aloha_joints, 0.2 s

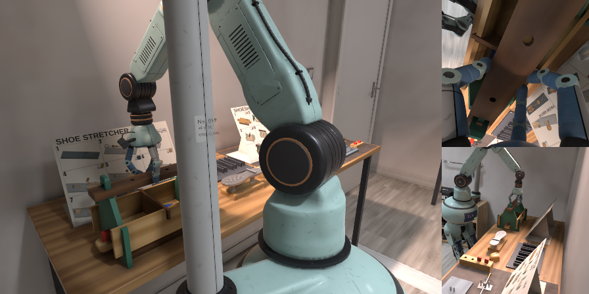R joints -29 22 108 -3 48 13, 389 219 190, -6 -1 -100, 95 30 -6, 43, tips 0 -45 147, 14 18 142, -10 19 141. Torso joints 299. Base. Camera -395 312 510, 88 -36 -30, -38 -92 -1
[-0.498, 0.386, 1.884, -0.046, 0.836, 0.220, 0.31, 0.000, -0.045, 0.147, 0.014, 0.018, 0.142, -0.010, 0.019, 0.141, 0.299, 0.000, 0.000, 0.000]

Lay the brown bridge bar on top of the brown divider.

[-0.498, 0.385, 1.884, -0.045, 0.836, 0.219, 0.20, 0.000, -0.028, 0.143, 0.009, 0.010, 0.139, -0.006, 0.008, 0.137, 0.299, 0.000, 0.000, 0.000]
